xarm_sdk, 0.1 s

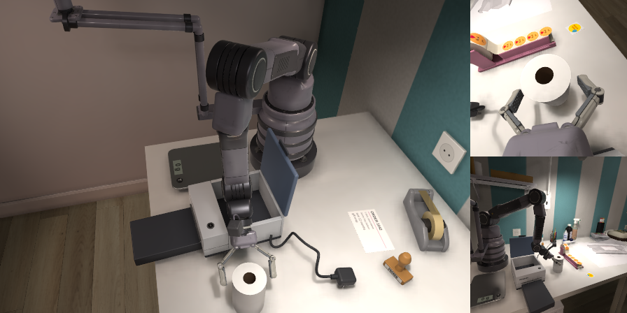R 426 -195 818, 79 -1 -62, -1 -100 0, 92. Camera 776 -284 1525, -71 12 -69, 17 98 0
arm.set_servo_cartesian([426.2, -194.8, 817.5, -179.8, -51.8, -1.0])
arm.set_gripper_position(850)

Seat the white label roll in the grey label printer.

arm.set_servo_cartesian([433.0, -194.8, 805.3, -179.9, -51.8, -1.0])
arm.set_gripper_position(536)
